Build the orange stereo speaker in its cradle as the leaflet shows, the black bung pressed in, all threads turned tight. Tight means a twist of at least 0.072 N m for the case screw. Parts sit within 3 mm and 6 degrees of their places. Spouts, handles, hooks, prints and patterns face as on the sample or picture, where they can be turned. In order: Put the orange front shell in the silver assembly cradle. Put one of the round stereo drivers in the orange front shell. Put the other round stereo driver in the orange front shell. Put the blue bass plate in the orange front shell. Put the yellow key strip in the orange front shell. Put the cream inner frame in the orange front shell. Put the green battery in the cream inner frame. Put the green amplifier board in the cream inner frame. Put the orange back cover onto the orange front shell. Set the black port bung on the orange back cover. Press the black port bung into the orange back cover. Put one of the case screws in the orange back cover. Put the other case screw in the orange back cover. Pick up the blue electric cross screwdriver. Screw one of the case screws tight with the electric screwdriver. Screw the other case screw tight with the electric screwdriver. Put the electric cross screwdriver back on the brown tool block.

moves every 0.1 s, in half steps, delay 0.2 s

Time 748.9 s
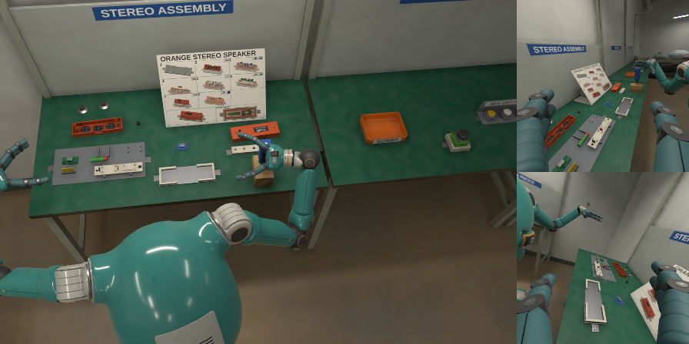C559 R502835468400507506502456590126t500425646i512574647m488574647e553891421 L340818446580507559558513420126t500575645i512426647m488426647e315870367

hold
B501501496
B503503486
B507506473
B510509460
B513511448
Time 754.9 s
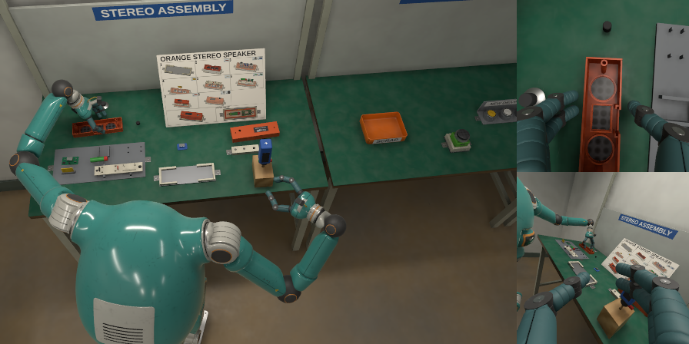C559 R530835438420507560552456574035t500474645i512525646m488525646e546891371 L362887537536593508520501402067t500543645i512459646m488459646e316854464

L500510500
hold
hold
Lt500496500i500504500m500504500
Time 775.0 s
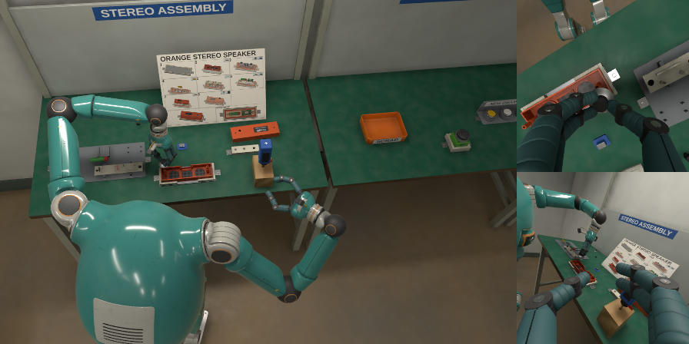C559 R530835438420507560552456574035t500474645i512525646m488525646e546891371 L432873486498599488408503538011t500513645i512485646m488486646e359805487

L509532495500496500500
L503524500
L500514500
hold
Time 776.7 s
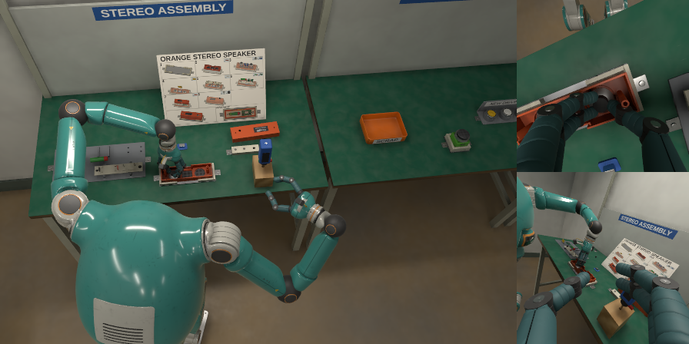C559 R530835438420507560552456574035t500474645i512525646m488525646e546891371 L438888483501599489405504530011t500514645i512486646m488486646e364812490

hold
hold
Lt500494498i500505499m500504499
Lt500501500i500501500m500501500
Lt500502500i500499500m500499500
Lt500502500i500498500m500498500
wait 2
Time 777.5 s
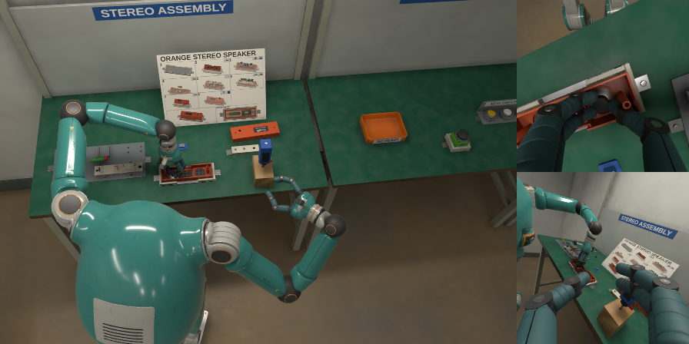C559 R530835438420507560552456574035t500474645i512525646m488525646e546891371 L438888483501599489405504530014t500516646i512484646m488485646e365813490

Lm500499500
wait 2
L500494500
L500486500m500501500
L500474500t500501500
L499466502t500502500m500499500
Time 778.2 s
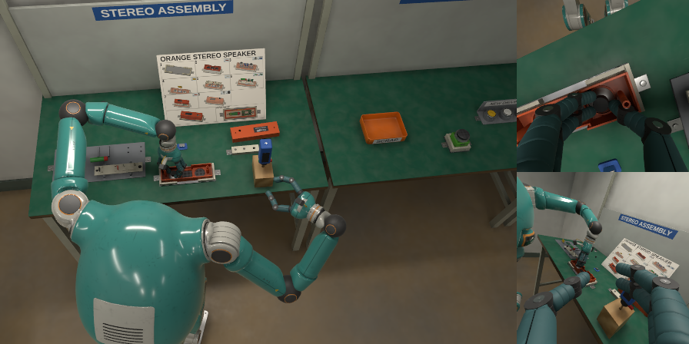C559 R530835438420507560552456574035t500474645i512525646m488525646e546891371 L438888483501599489405504530016t500517646i512483646m488483646e365813490

L491462508
L482464519t500504500i500496500m500496500
L466472535503500500500t500504500m500496500
L450482552504500498500
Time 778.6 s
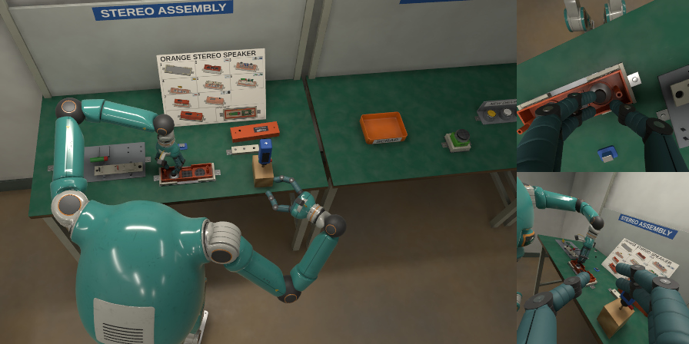C559 R530835438420507560552456574035t500474645i512525646m488525646e546891371 L437880484501599490405504530018t500518646i512483646m488483646e363809489

L437490564504500498500
L430496572506500499500e442496483
L431500575506500499500
L431500575507500498500
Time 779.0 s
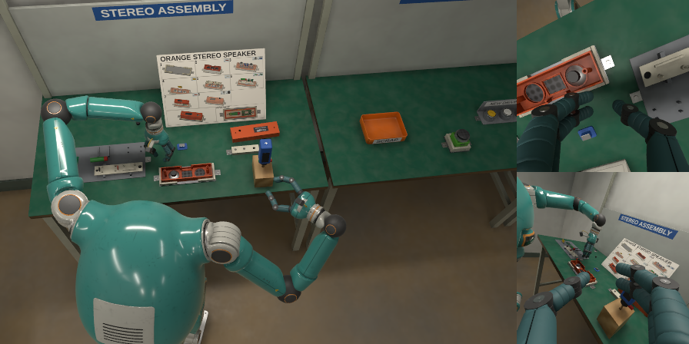C559 R530835438420507560552456574035t500474645i512525646m488525646e546891371 L425877496502600492405504530026t500522646i512479647m488479646e352808487

L428500575507500498500
L428500575506500499500
L429500574506500499500
L429500574506500499500
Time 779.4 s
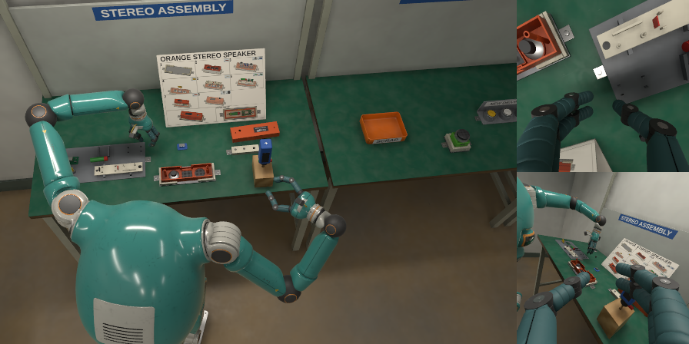C559 R530835438420507560552456574035t500474645i512525646m488525646e546891371 L409876513503600497405504530026t500522646i512479647m488479646e341809482

L429500574507500498500
L431500575507500498500
L429500576506500499500
L428500575506500499500e494506498
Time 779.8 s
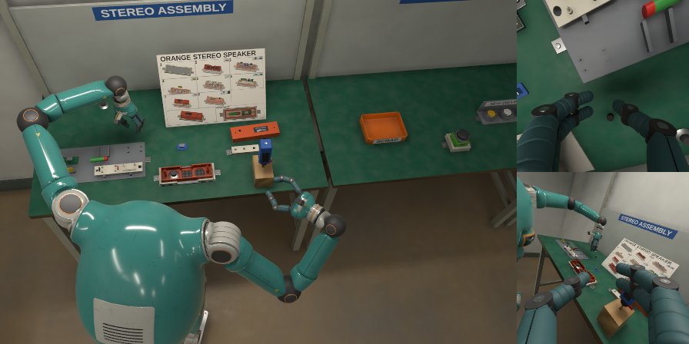C559 R530835438420507560552456574035t500474645i512525646m488525646e546891371 L393877529504600500405504530026t500522646i512479647m488479646e334811480

L429502574508500499500e500504503
L431500575508500499500
L428500575506500499500
L429502574506500499500
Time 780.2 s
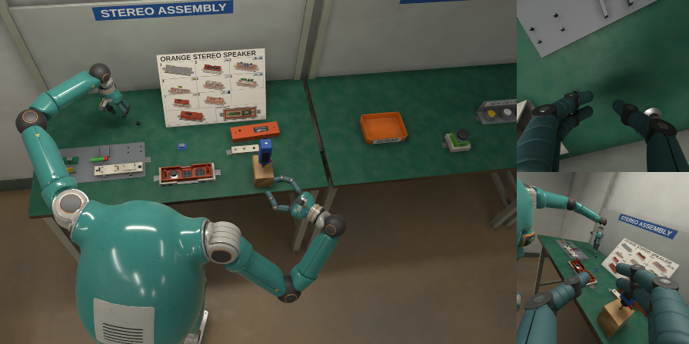C559 R530835438420507560552456574035t500474645i512525646m488525646e546891371 L377877545505600505405504530026t500522646i512479647m488479646e333813479

L434510570506500499500
L442518564508498499500
L455526548
L468528533
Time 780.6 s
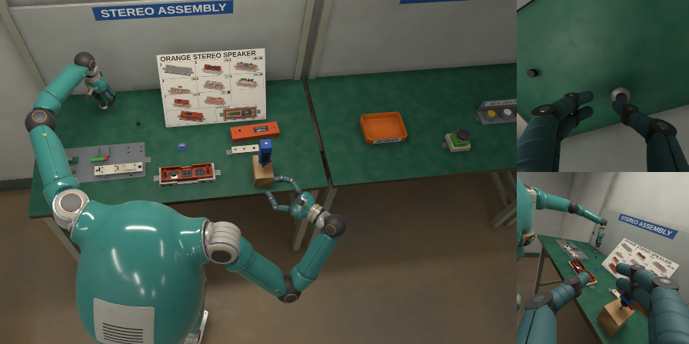C559 R530835438420507560552456574035t500474645i512525646m488525646e546891371 L361878560506599508405504530026t500522646i512479647m488479646e338817483

L483524517
L495514506
L502506501
hold
